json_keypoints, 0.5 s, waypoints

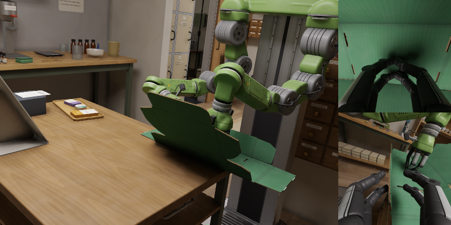R 459 -91 920, 9 95 -31, 94 2 35, 38, tips 18 -27 146, 18 27 146, -18 27 146, -18 -20 145. L 555 62 877, 1 -11 -99, -5 99 -11, 0, tips 19 3 145, 18 -6 146, -18 -5 146, -18 5 146. Base. Camera 1355 527 1277, -74 -61 -30, -65 75 9
{"right": {"points": [447.9, -204.3, 957.2, 431.5, -91.6, 909.4, 486.2, -90.1, 929.7], "thumb": [18.3, -27.2, 146.5], "index": [18.4, 27.2, 146.3], "middle": [-18.4, 27.2, 146.3], "ring": [-18.4, -19.8, 145.0]}, "left": {"points": [553.7, 75.1, 996.1, 555.0, 72.3, 875.7, 555.9, 52.4, 877.9], "thumb": [18.7, 3.4, 145.3], "index": [18.4, -6.1, 146.3], "middle": [-18.4, -4.8, 146.4], "ring": [-18.4, 4.7, 145.8]}, "base": [0.0, 0.0, 0.000]}

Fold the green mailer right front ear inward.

{"right": {"points": [443.4, -232.4, 945.0, 429.1, -122.1, 892.1, 479.6, -118.3, 916.0], "thumb": [18.3, -25.6, 146.5], "index": [18.4, 25.6, 146.3], "middle": [-18.4, 25.6, 146.3], "ring": [-18.4, -25.8, 146.0]}, "left": {"points": [552.6, 74.9, 978.2, 552.7, 72.2, 857.8, 553.6, 52.3, 859.9], "thumb": [18.6, -18.2, 132.8], "index": [18.4, 28.3, 123.9], "middle": [-18.4, 28.1, 124.1], "ring": [-18.4, -27.2, 125.3]}, "base": [-0.2, 0.0, 0.000]}
